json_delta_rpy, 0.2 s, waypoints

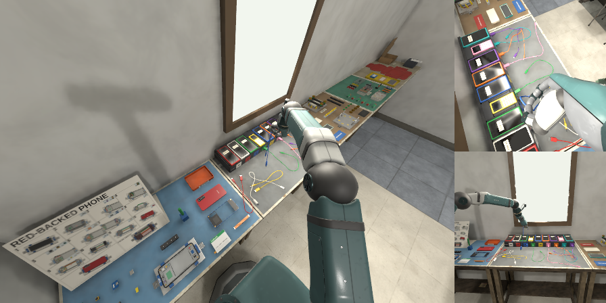R 558 573 254, -7 74 -67, 48 -57 -67, 0, tips 18 38 107, 20 50 107, 7 45 63. Base. Head 52 50. Camera -12 234 825, 40 51 -77, 79 -62 0

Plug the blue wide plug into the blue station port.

{"arm": {"position": {"x": 6.2, "y": 6.0, "z": -10.8}, "rotation": {"roll": 1.4, "pitch": 1.1, "yaw": -4.8}, "grip": 0.01, "thumb": {"thumb_x": 2.0, "thumb_y": 15.0, "thumb_z": -9.2}, "index": {"index_x": 2.0, "index_y": -12.3, "index_z": -9.2}, "middle": {"middle_x": 0.0, "middle_y": 0.0, "middle_z": 0.4}}}
